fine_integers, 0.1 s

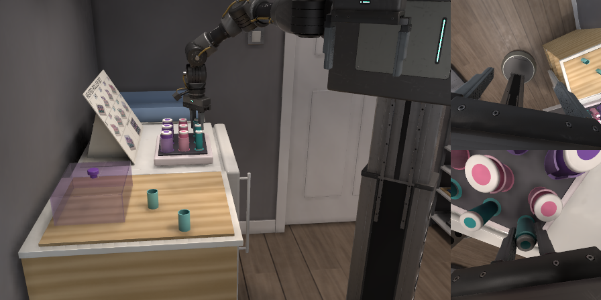R -80 -755 84, 0 0 -100, -21 -98 0, 32. L 457 -8 480, 0 0 -100, 0 -100 0, 110. Base. Camera 1235 196 622, -79 -49 -37, -53 85 0
-7997,-75547,8355,-31205,3354,-38,3154,45717,-768,47983,-31408,-7,6,11000,0,0,0

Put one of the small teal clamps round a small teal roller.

-7961,-75541,7263,-31231,3365,-17,8,45721,-700,47981,-31412,-9,2,11000,-1,-6,3
